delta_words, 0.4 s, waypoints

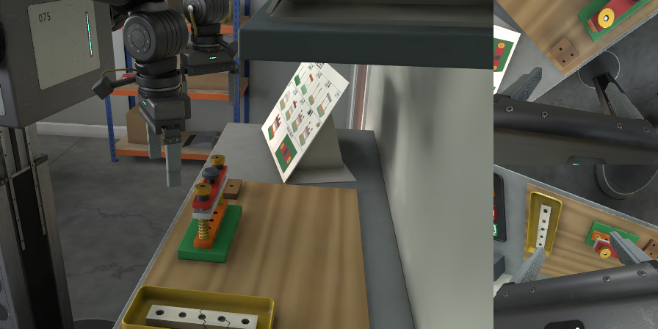R -134 344 785, 0 100 0, -39 0 92, 110. L -82 344 1121, 0 100 0, -86 0 -52, 110. Base. Camera 588, 0 40 92, 100 -1 0

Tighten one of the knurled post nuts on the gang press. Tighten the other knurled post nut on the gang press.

done
